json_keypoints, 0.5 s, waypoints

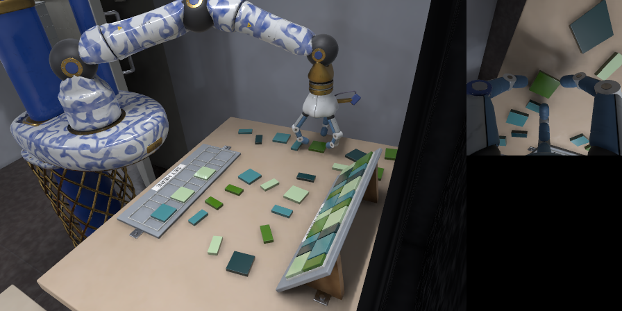R 605 292 23, 0 0 -100, 4 -100 0, 57, tips 0 -37 138, 32 18 138, -31 18 138. Base. Camera 865 -470 523, -50 67 -55, 84 53 -12
{"arm": {"points": [603.9, 292.2, 143.4, 603.1, 330.7, 23.4, 605.9, 253.7, 23.4], "thumb": [0.0, -36.7, 137.9], "index": [31.8, 18.1, 137.7], "middle": [-31.4, 18.0, 137.5]}, "base": [0.0, 0.0, 0.000]}

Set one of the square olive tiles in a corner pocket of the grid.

{"arm": {"points": [601.1, 292.5, 127.0, 600.7, 330.6, 6.8, 604.1, 253.8, 7.1], "index": [32.0, 17.7, 137.5], "middle": [-31.3, 18.1, 137.6]}, "base": [0.1, -0.1, 0.000]}
